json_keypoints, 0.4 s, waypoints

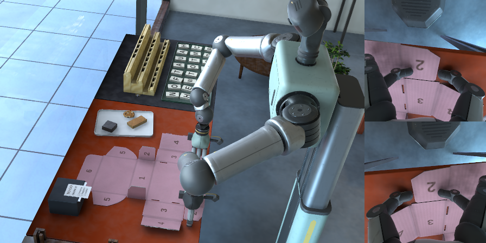R 357 -174 2, 1 8 -100, 0 100 8, 48, tips 0 -33 128, 23 103 129, 0 32 131, -23 103 129. L 359 153 1, 1 -8 -100, 0 100 -8, 47, tips 0 34 128, 23 -101 130, 0 -31 130, -23 -101 130. Base. Camera 367 1333 1344, 4 -80 -60, -99 -11 8
{"right": {"points": [356.0, -182.9, 121.4, 357.4, -207.2, -0.8, 357.5, -139.8, 4.5], "thumb": [0.0, -33.4, 128.1], "index": [23.0, 103.0, 128.6], "middle": [0.0, 31.9, 130.6], "ring": [-23.0, 103.0, 128.6]}, "left": {"points": [358.5, 162.3, 120.9, 359.3, 186.7, -1.3, 359.4, 119.5, 3.8], "thumb": [0.0, 33.9, 127.5], "index": [23.0, -101.4, 130.3], "middle": [0.0, -31.2, 130.1], "ring": [-23.0, -101.4, 130.3]}, "base": [0.0, 0.0, 0.000]}

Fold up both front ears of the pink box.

{"right": {"points": [356.9, -169.4, 118.5, 357.9, -193.4, -3.9, 358.0, -125.3, 1.8], "thumb": [0.0, -33.1, 129.3], "index": [23.0, 102.4, 129.2], "middle": [0.0, 32.3, 130.9], "ring": [-23.0, 102.5, 129.2]}, "left": {"points": [358.4, 148.9, 116.8, 358.9, 173.5, -5.6, 359.1, 105.0, 0.0], "thumb": [0.0, 33.8, 129.8], "index": [23.0, -102.9, 128.9], "middle": [0.0, -32.5, 130.4], "ring": [-23.0, -102.9, 128.9]}}
